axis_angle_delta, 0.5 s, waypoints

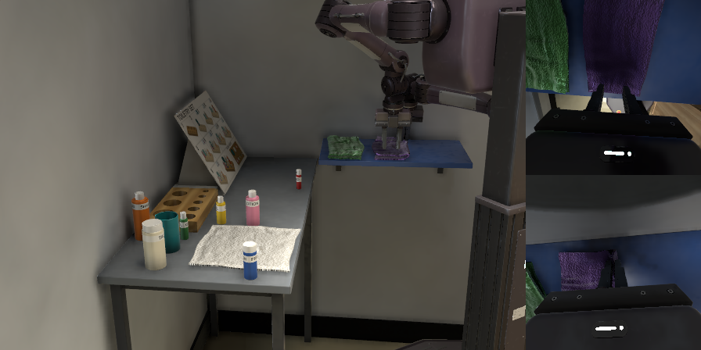R 544 -187 102, 18 -10 -98, -58 -81 -2, 4. L 419 -25 128, 8 -6 -99, -58 -81 0, 34. Base. Camera -1112 1231 688, 85 -43 -32, -46 -89 -2

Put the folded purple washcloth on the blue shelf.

right position: 0.0 0.0 0.0; gripper: 0.0
left position: 2.0 3.0 0.1; rotation: 0.68 0.74 -0.02 2.6
base: 0.0 0.0 0.0
